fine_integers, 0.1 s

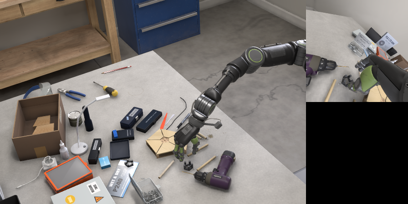R 709 -75 73, -1 7 -100, 100 -1 -1, 47, tips 16 19 113, 25 83 114, 6 82 114, -12 46 64, -26 44 58. Camera 1323 1072 1281, -32 -75 -58, -89 46 -10
70878,-7477,7345,-21991,-21685,-681,4735,1628,1889,11299,2547,8265,11362,639,8221,11398,-1230,4616,6395,-2609,4391,5761

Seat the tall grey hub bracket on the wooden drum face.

71058,-7558,6885,-22044,-21721,-755,4779,1628,1742,11326,2564,8315,11337,643,8190,11391,-1231,4691,6345,-2602,4392,5796
